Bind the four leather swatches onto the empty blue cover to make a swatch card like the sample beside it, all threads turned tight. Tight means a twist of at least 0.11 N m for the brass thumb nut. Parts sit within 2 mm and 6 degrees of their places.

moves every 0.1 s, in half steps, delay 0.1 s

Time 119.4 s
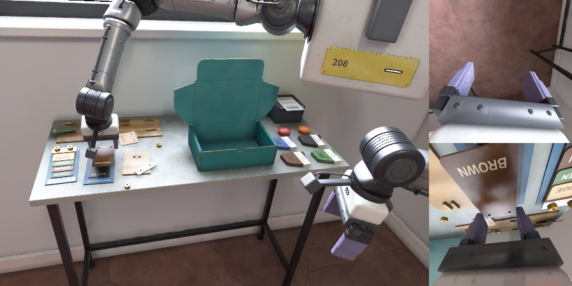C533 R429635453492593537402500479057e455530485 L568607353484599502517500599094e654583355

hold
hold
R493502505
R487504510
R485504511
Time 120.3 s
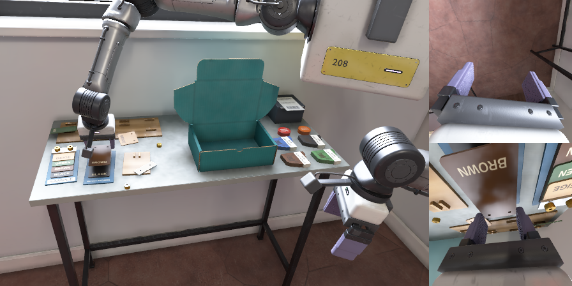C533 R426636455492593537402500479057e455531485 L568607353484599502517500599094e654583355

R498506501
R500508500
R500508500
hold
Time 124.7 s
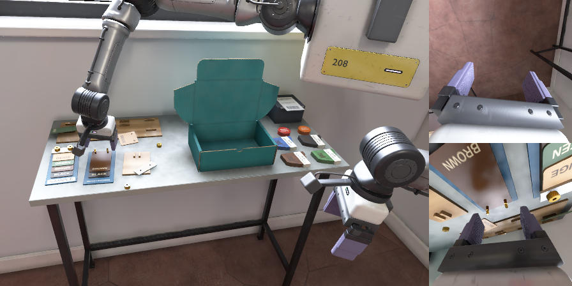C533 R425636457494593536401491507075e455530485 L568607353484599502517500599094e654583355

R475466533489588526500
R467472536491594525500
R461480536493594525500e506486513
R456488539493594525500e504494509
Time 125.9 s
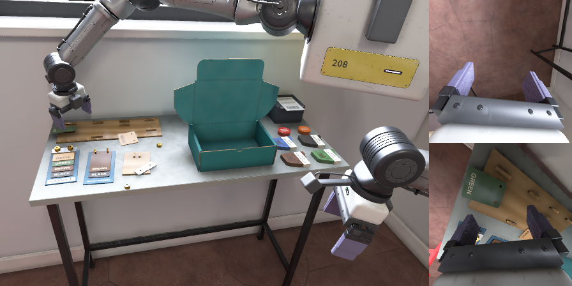C533 R395630481499599516567489573093e455532486 L568607353484599502517500599094e654583355

R456514519490560513500
R471510513493542509500
R480506509496526506500
R488504503499512503500
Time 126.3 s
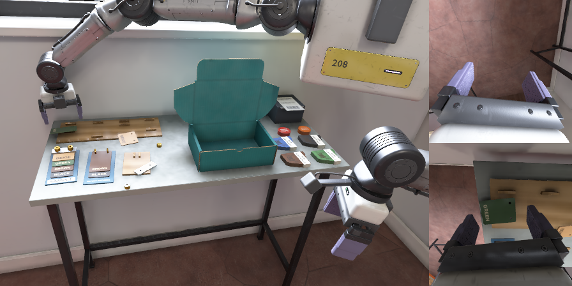C533 R387632484497599511591498542093e455539484 L568607353484599502517500599094e654583355

hold
hold
hold
R500502500
R500508500
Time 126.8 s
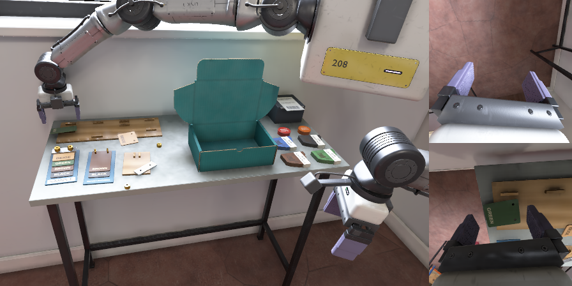C533 R385633484496599511593499537093e455541483 L568607353484599502517500599094e654583355

R503516501
R503522501500498500500
R500526500
R500524500
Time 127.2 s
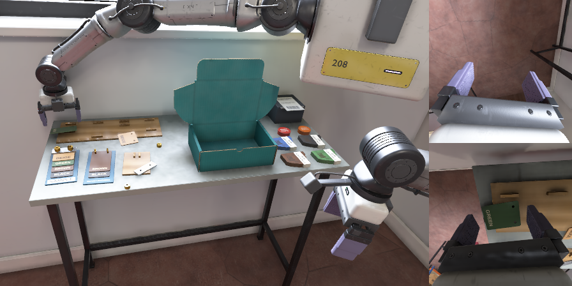C533 R386636485496599511592499538093e455543482 L568607353484599502517500599094e654583355

R502522499
R500516500
R500512500
R500506500
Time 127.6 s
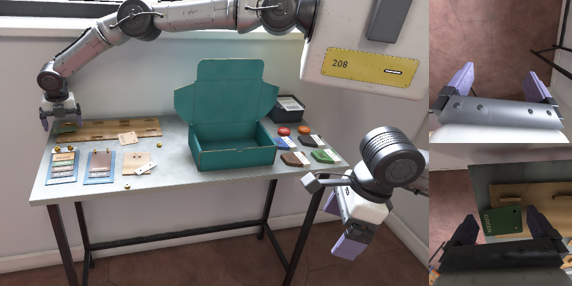C533 R386640485496599511592499538093e455549481 L568607353484599502517500599094e654583355

hold
hold
R500500500500500500475
hold
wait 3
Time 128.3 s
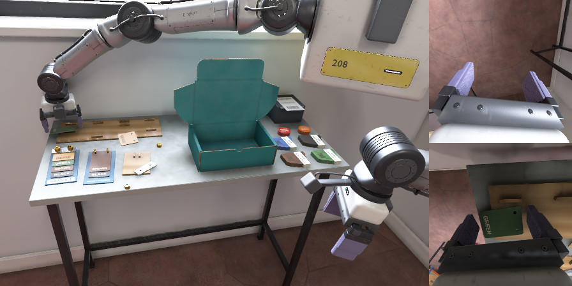C533 R386641485496599511592499538092e456550480 L568607353484599502517500599094e654583355

hold
hold
hold
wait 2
R499496498500498500500
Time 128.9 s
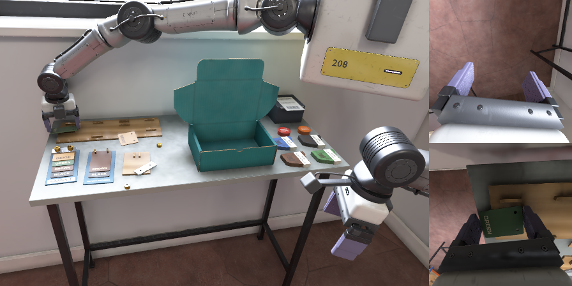C533 R386641485496599511592499538079e456550480 L568607353484599502517500599094e654583355

R502488495499494503500
R510476487499484507500
R519466479497474514500
R533460466499460518500
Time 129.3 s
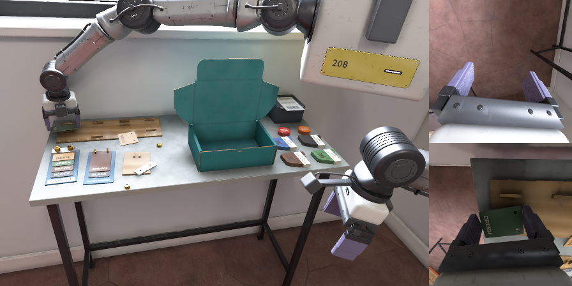C533 R387638483491599510589503546079e455543482 L568607353484599502517500599094e654583355

R548458454500448520500
R561462439503438516500
R570470431506434515500
R576482424510428513500
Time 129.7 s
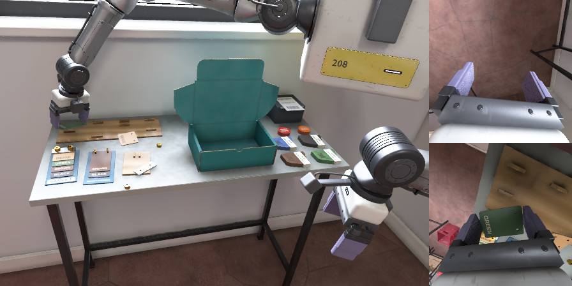C533 R398629472475597504562513577079e456522489 L568607353484599502517500599094e654583355

R583494419513424510500
R583508419516426506500
R577520426516430506500
R565530438512440508500
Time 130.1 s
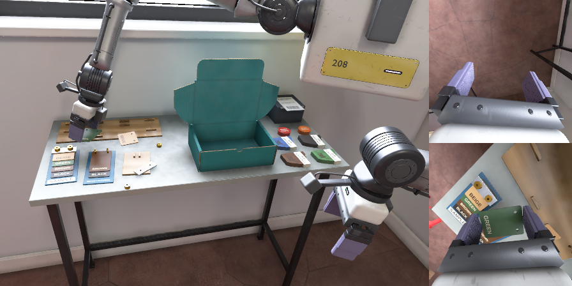C533 R415628455468595497513507599079e457513487 L568607353485599502517500599094e654583355

R548530454510452509500
R530526470508466508500
R514518483504482505500
R508510492501492502500
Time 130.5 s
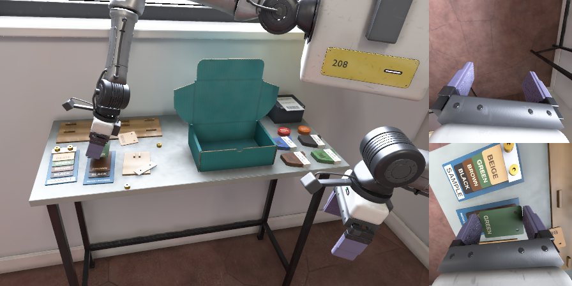C533 R424634446464593493481500598079e456519487 L568607353484599502517500599094e654583355

R502504499
hold
hold
hold
R500504500
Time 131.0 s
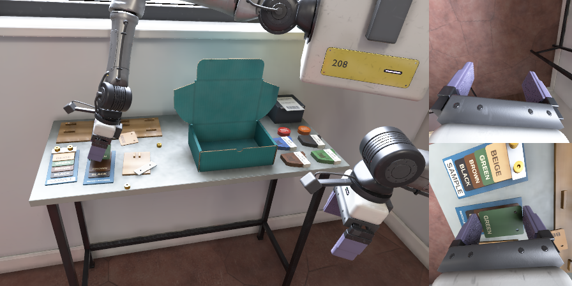C533 R425635446464593492479500598079e456521487 L568607353484599502517500599094e654583355

R500508500
R500510500501502502500
R500508500
R500508500500500500500
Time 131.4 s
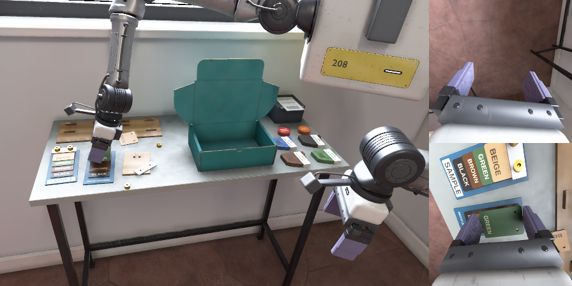C533 R425637446463593493480500598079e456522486 L568607353484599502517500599094e654583355

R498506501
R498504501
hold
hold
hold
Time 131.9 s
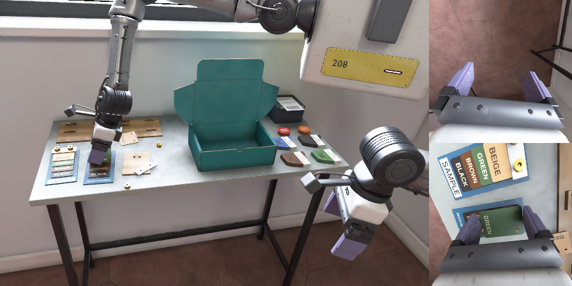C533 R425638446463593492479500598079e455524486 L568607353484599502517500599094e654583355

R502502499
R502504499
R502506499
R497504499
R496502500
